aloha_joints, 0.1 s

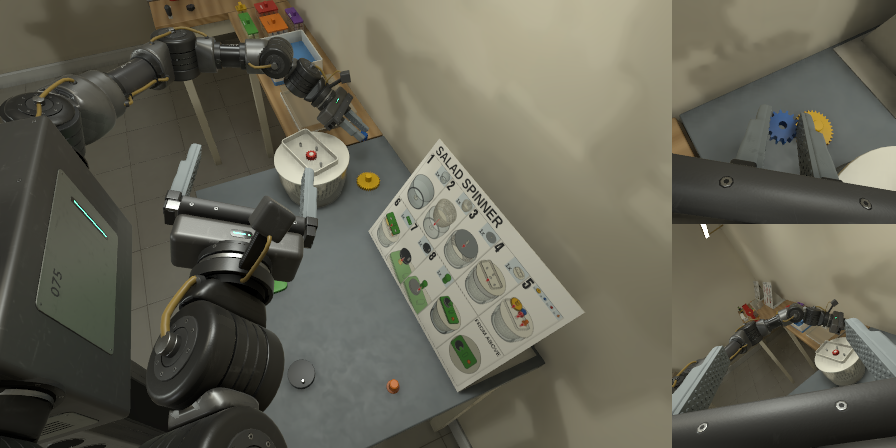R joints 89 48 -42 142 -42 -5 -37, 387 -53 519, 27 96 -7, 91 -28 -31, 110. L joints 68 60 -74 79 -36 9 -111, 685 401 120, 62 -48 -62, -61 -79 0, 25. Torso joints 776. Camera 395 -358 818, 16 56 -81, 96 -29 -2
[1.188, 1.040, -1.297, 1.379, -0.631, 0.163, -1.934, 0.23, 1.554, 0.830, -0.740, 2.480, -0.738, -0.091, -0.637, 1.00, 0.776]

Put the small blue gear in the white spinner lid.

[1.154, 1.120, -1.249, 1.628, -0.608, -0.106, -1.721, 0.00, 1.554, 0.831, -0.740, 2.480, -0.738, -0.090, -0.638, 1.00, 0.776]
